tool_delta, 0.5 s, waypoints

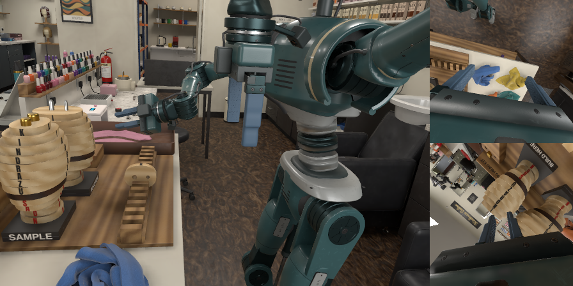R -269 270 907, -95 29 12, 18 82 -55, 25. L 47 133 461, 0 100 0, 13 0 -99, 110. Base. Camera 1324, 2 34 94, 100 -6 0

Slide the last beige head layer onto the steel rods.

R556544439482495569500 L500500500
